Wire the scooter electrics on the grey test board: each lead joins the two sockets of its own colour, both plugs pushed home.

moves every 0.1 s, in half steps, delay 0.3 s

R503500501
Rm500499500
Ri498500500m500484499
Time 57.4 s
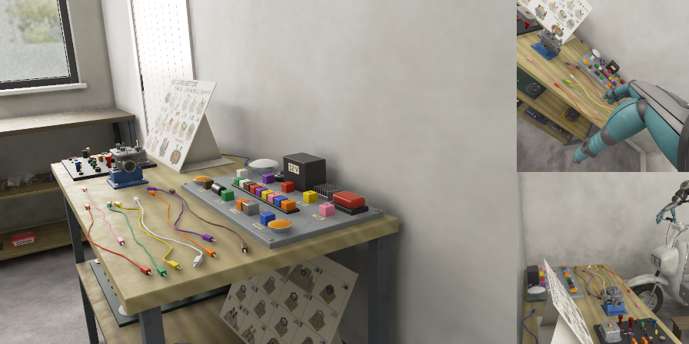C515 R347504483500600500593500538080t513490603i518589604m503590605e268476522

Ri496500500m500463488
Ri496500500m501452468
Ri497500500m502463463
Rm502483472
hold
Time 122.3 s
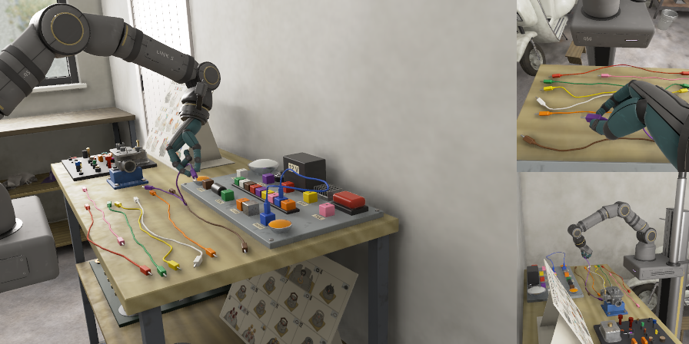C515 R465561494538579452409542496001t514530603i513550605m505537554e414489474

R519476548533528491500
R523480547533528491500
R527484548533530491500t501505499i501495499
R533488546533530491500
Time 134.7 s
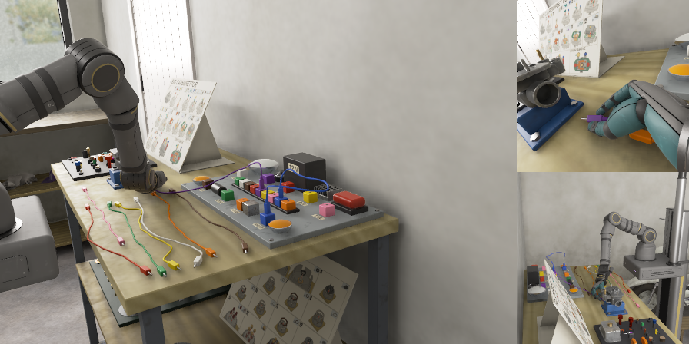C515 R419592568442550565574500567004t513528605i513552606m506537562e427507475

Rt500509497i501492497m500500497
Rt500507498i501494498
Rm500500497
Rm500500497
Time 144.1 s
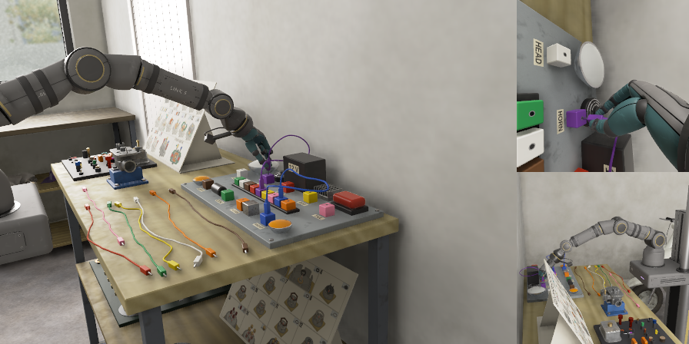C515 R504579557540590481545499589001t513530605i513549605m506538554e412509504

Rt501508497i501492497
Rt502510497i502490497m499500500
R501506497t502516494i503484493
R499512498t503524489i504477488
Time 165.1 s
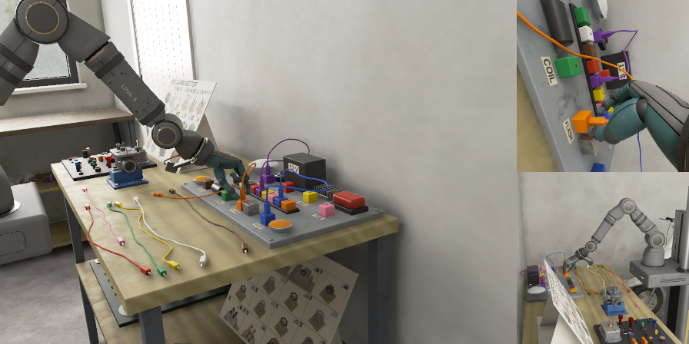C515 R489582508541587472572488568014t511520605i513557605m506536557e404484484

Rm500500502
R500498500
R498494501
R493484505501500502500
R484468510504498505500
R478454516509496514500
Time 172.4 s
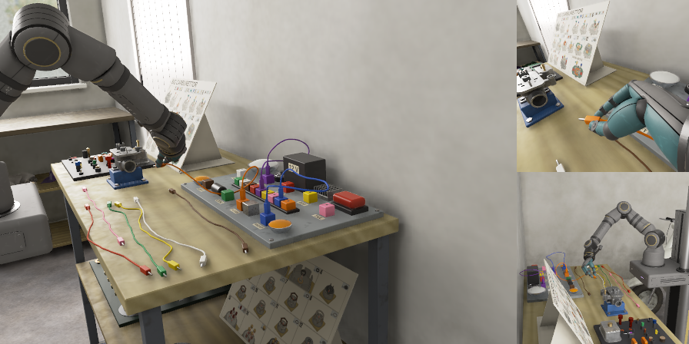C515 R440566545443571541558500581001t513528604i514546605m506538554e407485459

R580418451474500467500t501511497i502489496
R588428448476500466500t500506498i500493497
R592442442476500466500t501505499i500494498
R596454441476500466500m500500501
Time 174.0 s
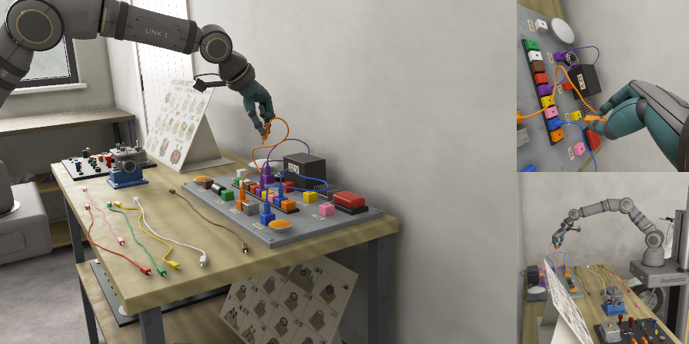C515 R508550504525595481559501581001t514529604i514546605m506537553e410487468

R507572495492500490500
R502546499t501511497i502489496
R500524500t500507498i502492497
R498510501t500505499i501493498m500500501
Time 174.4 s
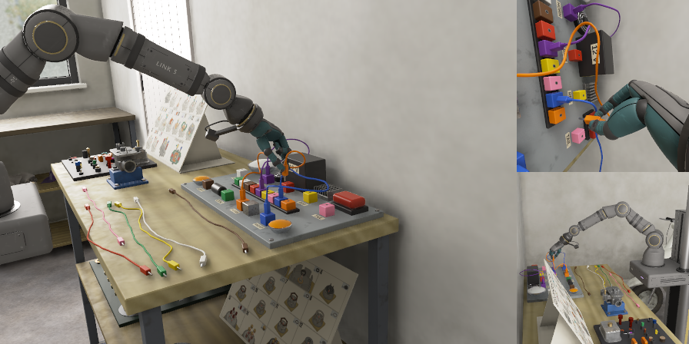C515 R514569500541586469559501580001t514529604i514546605m506537553e415493472

hold
hold
Rt500507498m500500501
hold
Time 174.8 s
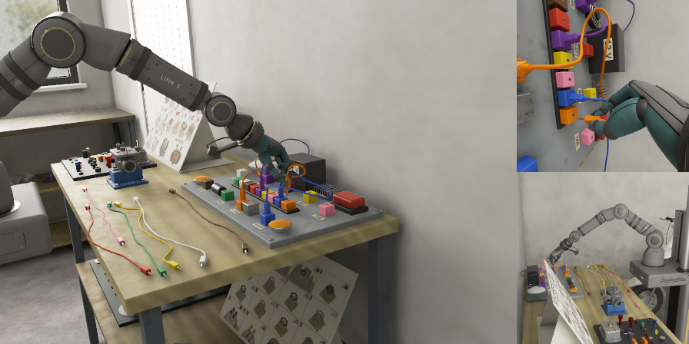C515 R514574500542585469559500581001t513528604i514546606m506537553e415494472

R500502500501500497500
R498504501
R496508501502500493500
R495510504503500490500
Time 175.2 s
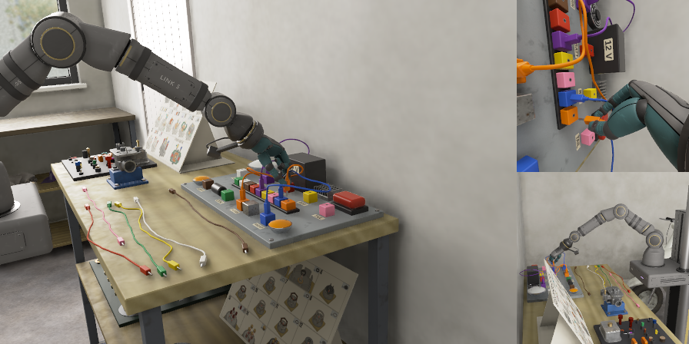C515 R514574500542585469559500581001t513527604i514546606m506537554e415494472

R495510504503500490500
R499508503
R502508499
R504508499
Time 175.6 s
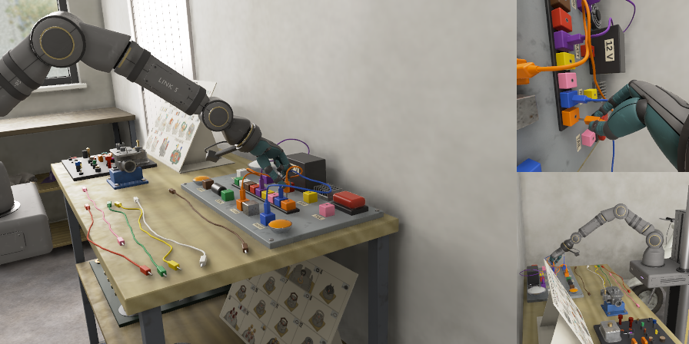C515 R513575501546584470559496580001t513528604i514546606m506537554e415493472

R504506501
R503506501
R502508499
R499508498
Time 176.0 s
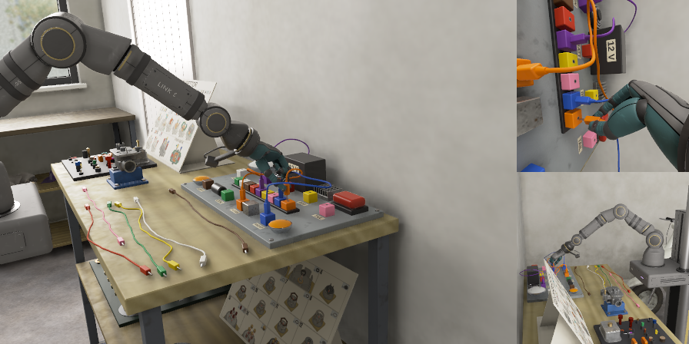C515 R514577501547583471559495580001t513528604i514546606m506537554e416494472

R500506500
Rt501508498i502491497
R500504500t501510497i502490496
Rt501511497i502488496m500500499
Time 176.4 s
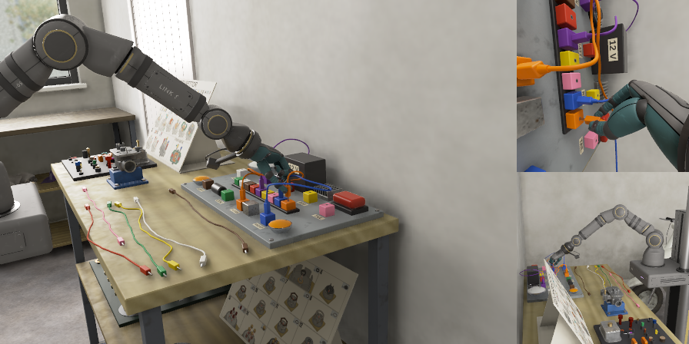C515 R514578501547583471559495580001t513528604i514546606m506537554e416495472

Rt501512496i502487495
R499504498t502516495i503484493
R499510496t503524490i505476487
R499516496t504528488i506473485
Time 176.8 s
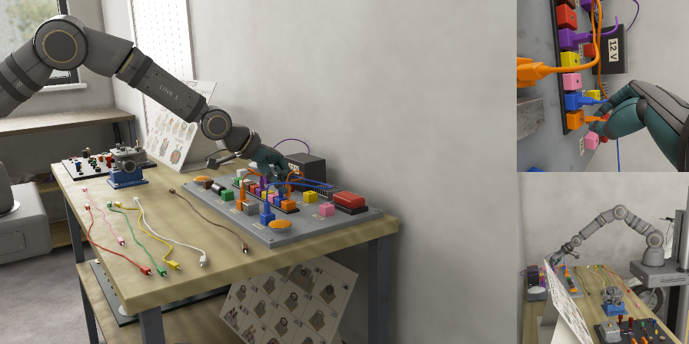C515 R514578501547583471559495580001t512528604i514546606m506537554e416495472

R498520494500500500500t504528487i506473485
R498520494
R498520494i506472485
R498522494
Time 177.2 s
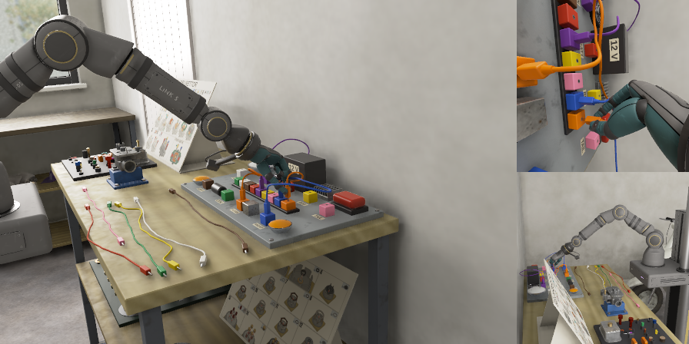C515 R514579501547583471559494580000t512529604i514545605m506537553e417496472

R498524494
R495526493
R497528492
R499528492
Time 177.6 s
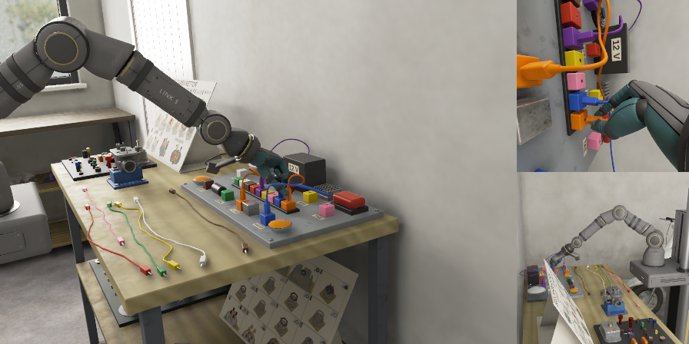C515 R514580501548583471559494580000t510531603i513547606m506537553e417496472

R499528490
R499528490
R500526494
R501522497
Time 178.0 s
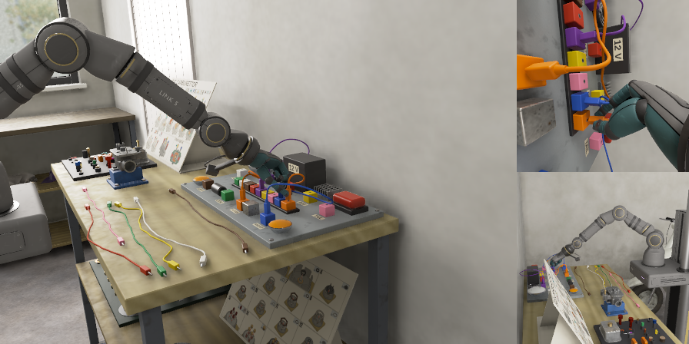C515 R513581501548583471559493580000t508532603i513547606m506537553e417497472

R502516499
R501510497
hold
R501510496
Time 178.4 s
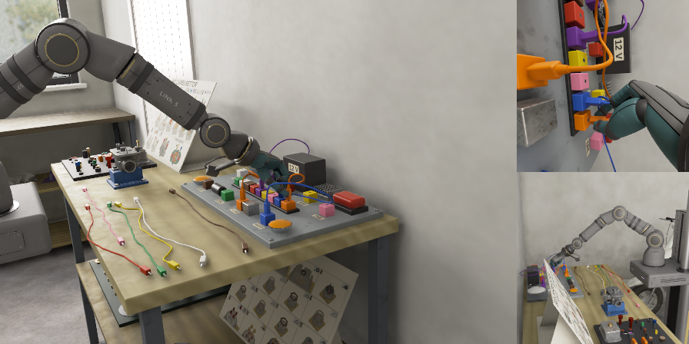C515 R513581501548583471559493580000t508532603i513547606m506537553e417497473

hold
Rt507526488i506470483
hold
R501508497t507523491i506473486
R501502497t505511497i502487494m500499503
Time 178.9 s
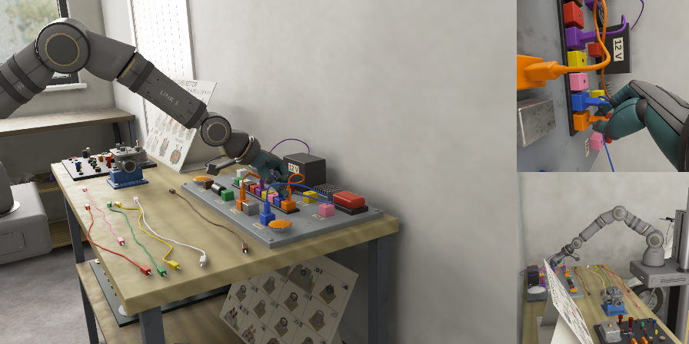C515 R514581501547583471559494580000t509531603i513547606m506537553e417496472

R501500496t505497500i500505499m499499507
Rt504492501i499512500m499500507
R497498499t504492500i499512499m500500506
R495492504t502493501i499510500
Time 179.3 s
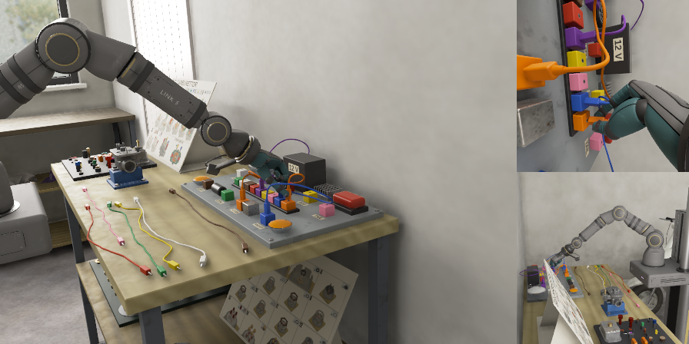C515 R514581501547583471559494580000t509529604i514546606m506537555e417496472

R490482508t501497500i500506499
R488476508i500501500m500500501
R489478506t500501500i500498500
hold
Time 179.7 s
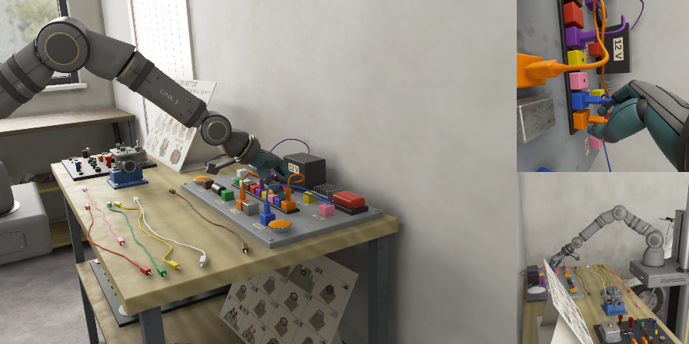C515 R513580501547583471559495580013t513522604i513558605m506536562e416495473

R498496501
hold
Ri500499500
Rt500502500i500498500
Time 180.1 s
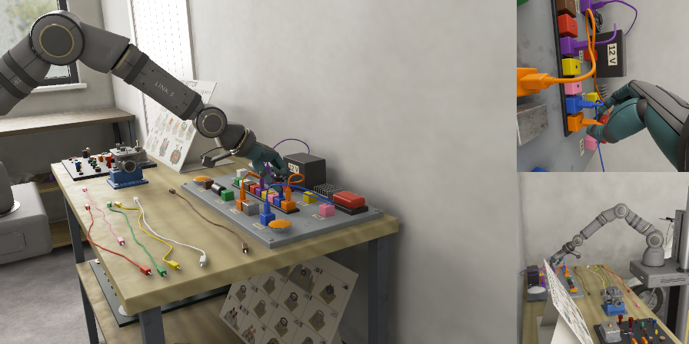C515 R511577502547583471559495580012t513522605i513558605m506536562e414493473

R502502499501498504500t500503499
R503502497503494508500t500511497i501490498m500500498
R508504493505490515500t499501500i500499500m499500500
R513504489508484523500t500507498i501493498m500500499
R514506487509482526500t500495502i500502501m500500501
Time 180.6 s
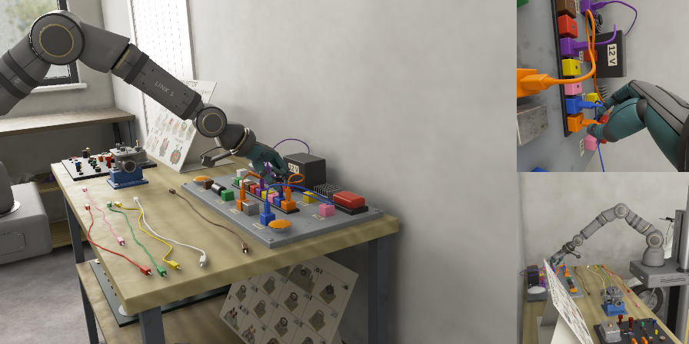C515 R511577502546584472559495581009t513524604i513556605m506536562e415493471

R514506487511482526500t500496501
R509506490508486518500
R504506494506492511500
R501504497502496506500
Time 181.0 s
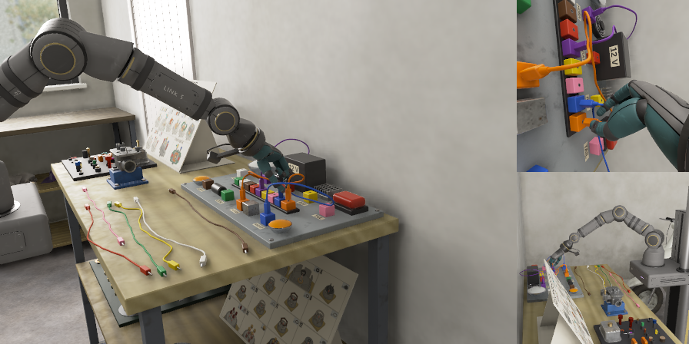C515 R513578501536591479551499586004t513528604i513553605m505536562e420502460

R500502500501498502500
hold
R500500500t500503500i500497500
Rt500505500i500495500
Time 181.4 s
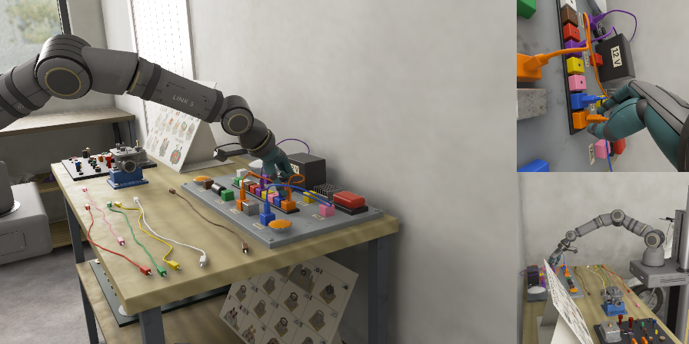C515 R514579500530594484546500589009t513524604i513555605m505536562e421506458

Rt500505500i500494500
Rt500505500i500494500
Rt500504500i500497500
Rt500504500i500500499
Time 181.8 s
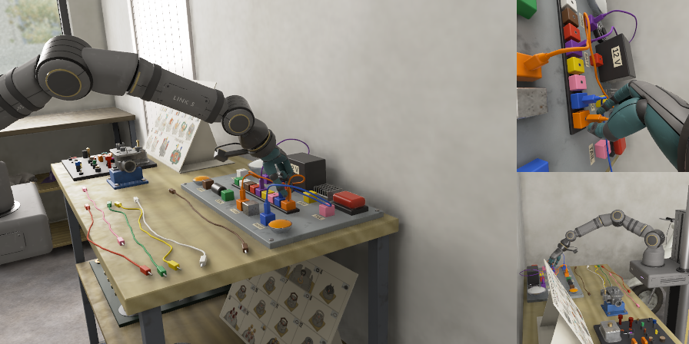C515 R514579500530594484546500589004t513527604i513552606m505536562e421506458

Rt501507498i502491497
Rt502518493i504479492m500500498
Rt503527486i506470485m500500497
Rt504529485i507469483
Rm500500497
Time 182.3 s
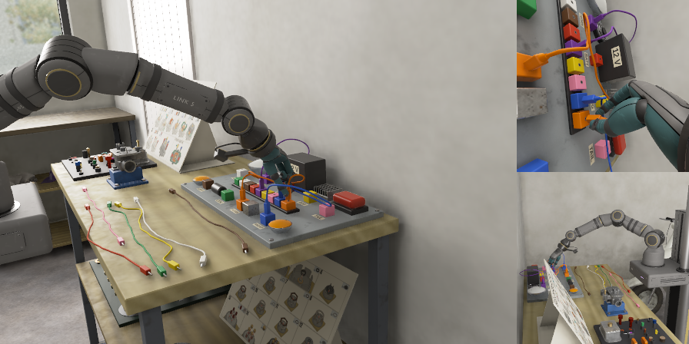C515 R514579500530594484546500589000t513531605i513549606m505536562e421506458

Rm500500497
hold
Rm500500497
hold
R499502498
R499506498m500500498
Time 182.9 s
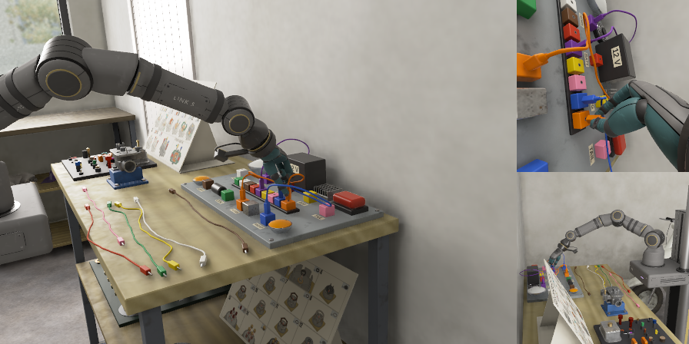C515 R514579500530594484546500589000t513532604i513548606m506537556e421506458

R499510496
R499514496
R499518496500490500500m500501498
R499520496498484501500
R500520494498494501500
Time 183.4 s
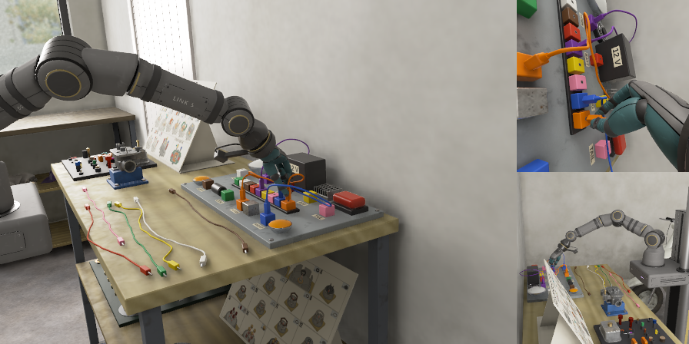C515 R514580500531594485546499589000t513532604i513548606m506537554e422506458

R498520494499510503500
R501522496501522502500
R501524496499524503500
R502524493499508503500
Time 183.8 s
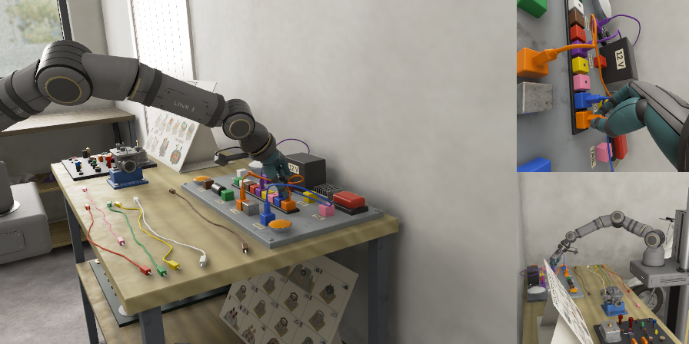C515 R514581500532594485543499590000t512532604i513548606m506538553e422507457

R499524492499492503500
R502522495499486503500
R502518499
R503512501
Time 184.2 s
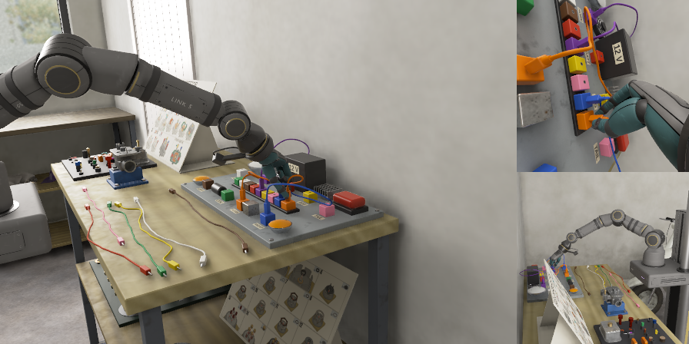C515 R513581500531594484549499587000t510533604i513549606m506538553e422506458

R502506499
R502506499
hold
hold
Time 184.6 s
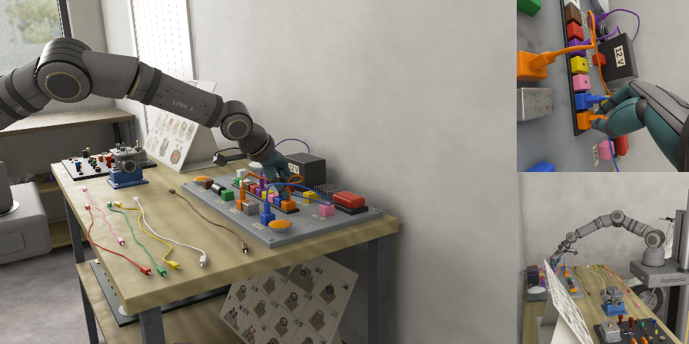C515 R514581500531594485546499589000t511532604i513548606m506538553e422507458

Rt505525487i506472485m500500501
Rt503512495i503485493m500500502
Rt502496500i500502499m500499505
Rt501490501i499508500m500499508
Rt502490501i499509500
Ri499509500
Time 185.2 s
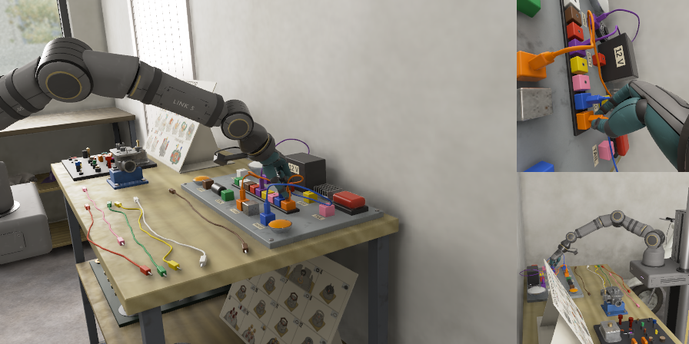C515 R514581500531594485546499589000t511531604i514548605m506538554e422507458

Rt500497500i499507500m499500503
Rm499500503
Ri500502500m499500503
Rm500501503
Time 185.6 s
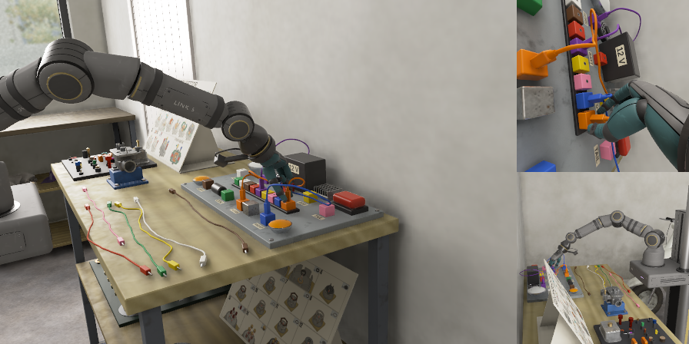C515 R514582500530594484546500589012t513522605i513557605m506537560e422507458

R502498499i500497500
R500492500
R498480501i500496500
R494462502498498501500
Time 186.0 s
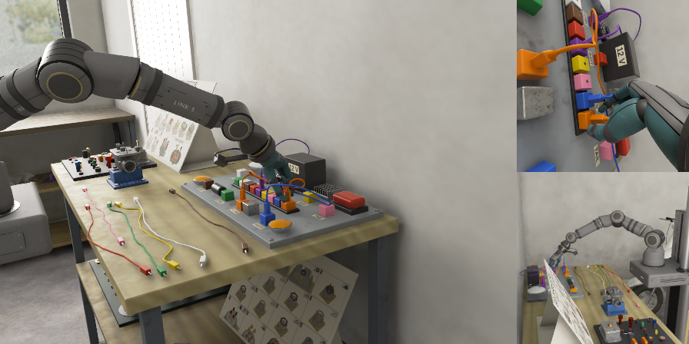C515 R514582500530594484546500589014t513522605i512560605m505536562e422507458

R490448501495492504500i500499500
R481438500488482513500m500500499
R473440501483472519500
R466446501479468520500
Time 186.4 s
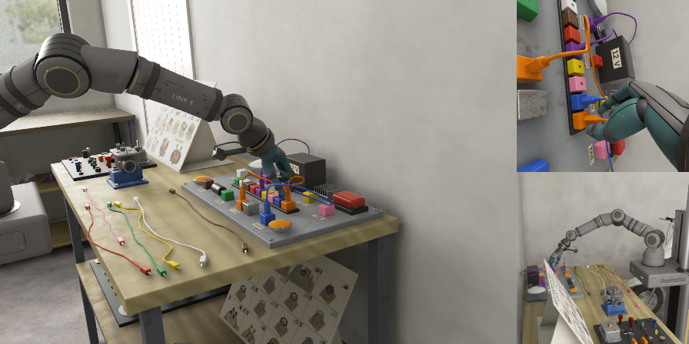C515 R513576500530594484544501590012t513522605i513557605m505537564e420504458

R460456499479466520500
R454464497478466521500
R452470496478466521500
R448476497478468521500
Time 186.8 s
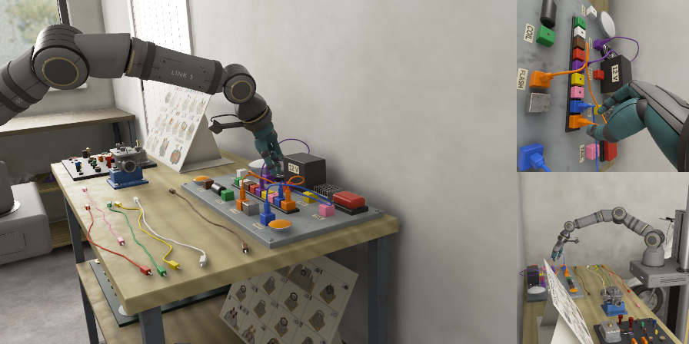C515 R506566500523595477525517595013t513521605i513557605m505537563e419501460

R446480496480468522500
R444484496480468522500
R444488496478466522500
R444492496478466521500
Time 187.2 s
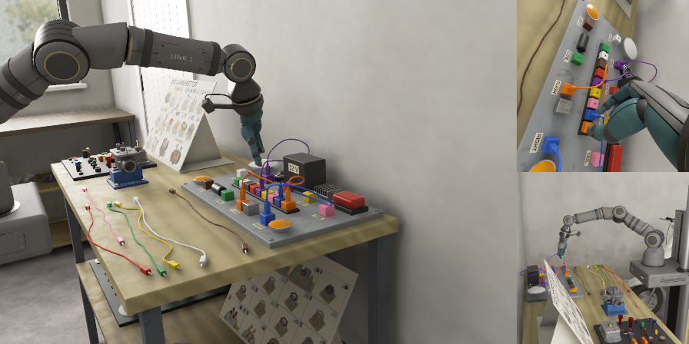C515 R497561499517593468501532595013t513521605i513557605m505537563e418499463

R443494494478466521500
R440496493479466520500
R440498493478466522500
R443500494478468522500
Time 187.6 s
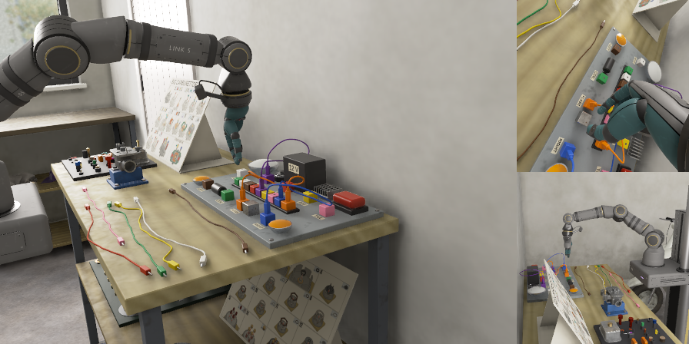C515 R486559497513590458476544587013t513521605i513557605m505537563e417496465

R443502494478468521500
R441506495479468520500
R440506493479466520500
R440508493478466522500
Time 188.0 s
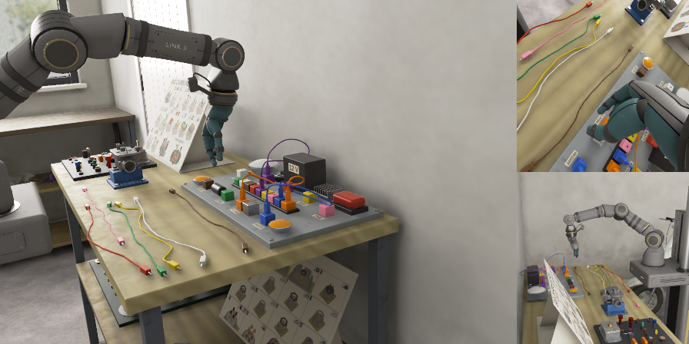C515 R475559496511585448452550572013t513522605i513557605m505537563e416494468

R441508495478466522500
R441510495478468521500e494494508
R443512494479468520500
R442514493479468520500
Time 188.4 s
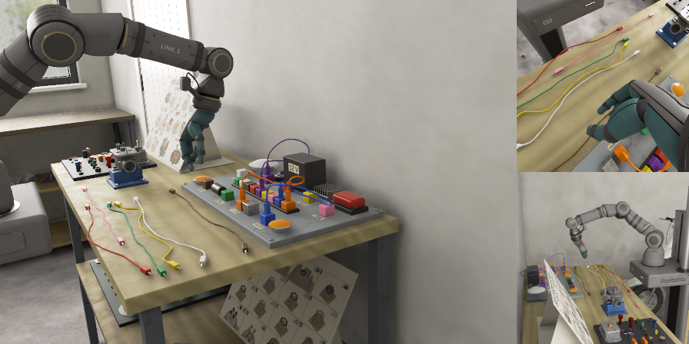C515 R463560494513578439431551551013t513522605i513557605m505537563e414492470

R442516493479466520500
R442516493478466521500
R442518493478468521500
R445520494478468522500
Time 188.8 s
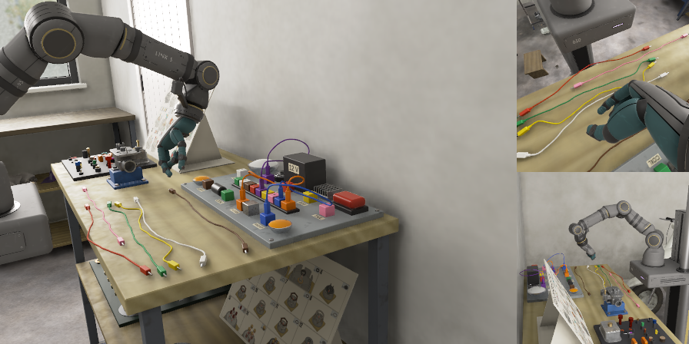C515 R452562493518571432416547528013t513522605i513557605m505537563e412490472

R445524494480468522500
R445526494479466520500
R446528491479466520500
R448530491478468521500
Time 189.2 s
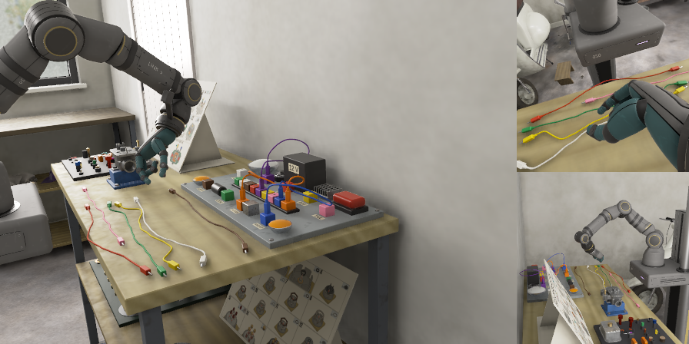C515 R442566491524564427407537502013t513522605i513557605m505537563e412490475

R451534492478468521500
R453536493479468520500
R457540492479466520500
R461544490480468522500
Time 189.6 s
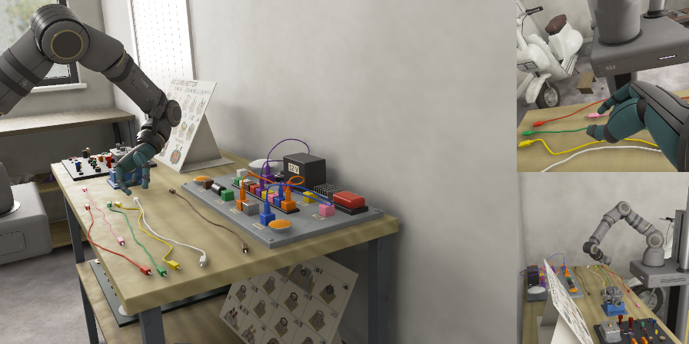C515 R432572490533557424406523477013t513522605i513557605m505537563e413492480

R469546490481470519500
R478544491484476516500
R487536492489482510500
R496526495
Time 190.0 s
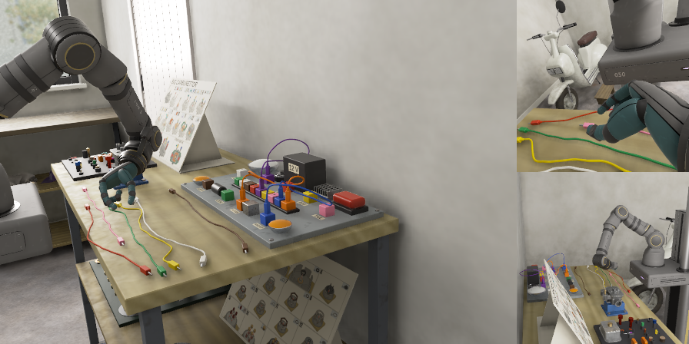C515 R425580488542552425411507455013t513522605i513557605m505537563e416498486

R501514496
R501506497
hold
hold
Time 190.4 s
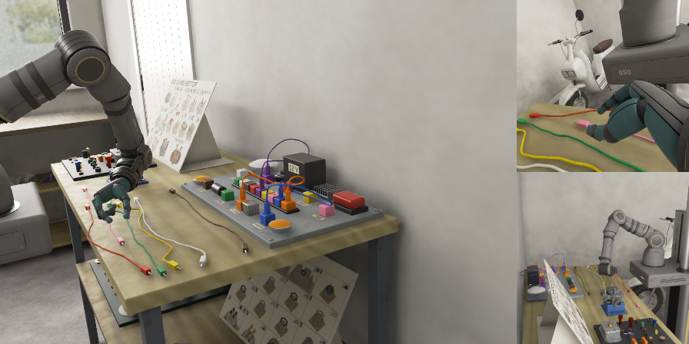C515 R423585487545550426415500448013t513522605i513557605m505537563e417503489

R505504490
R507508478501504502500
R511516460501506502500e512508475
R515524452500508500500
R513530457500508500500
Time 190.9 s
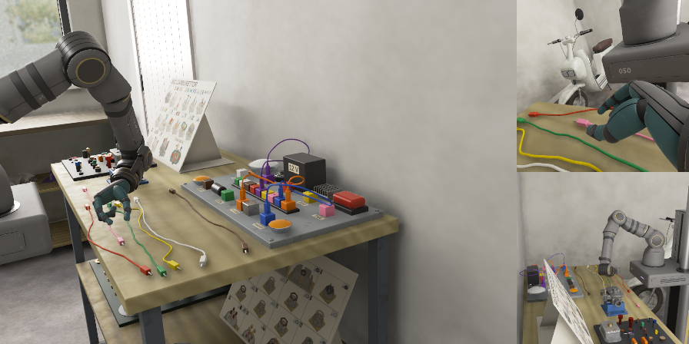C515 R424586486545550426415500448013t513522605i513557605m505537563e418503488

R507530472
R504522488
R502512495502502499500
R502504499
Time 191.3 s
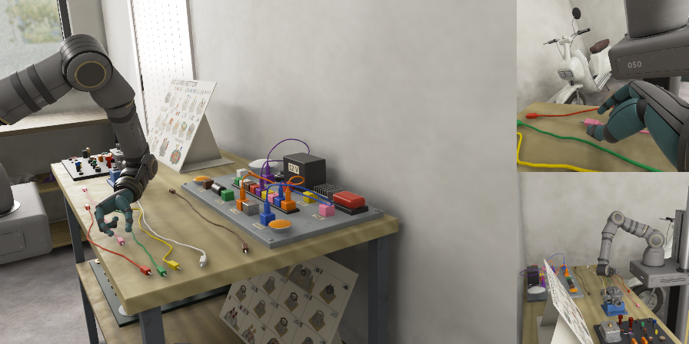C515 R426590478541550424412500453013t513522605i513557605m505537563e421506484

hold
hold
Rt499503500i500497500
Rt499505500i500495500
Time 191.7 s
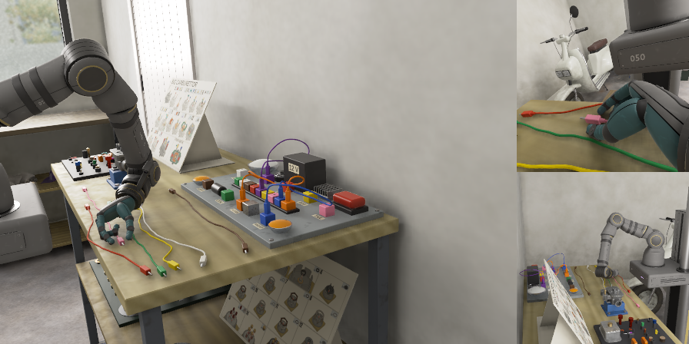C515 R426593477540550423411500454012t514522605i513557605m505537563e421507484

hold
Rt499505500i500494500
Rt499505500i500494500
Rt499505500i500494500
Rt499505500i500493500
Rt499506499i501492499
